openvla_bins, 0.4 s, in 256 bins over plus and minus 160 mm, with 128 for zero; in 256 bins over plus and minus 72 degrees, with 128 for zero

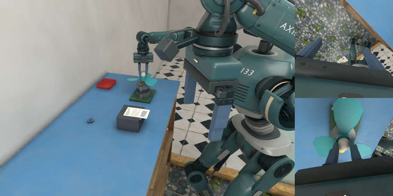R -25 -148 1236, -1 87 49, 99 -6 12, 28. L 101 30 395, -2 87 49, -19 -49 85, 110. Base. Camera 635, 1 -87 -49

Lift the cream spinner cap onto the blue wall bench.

128 112 119 128 128 128 0 128 128 128 128 128 128 255 128 128 128
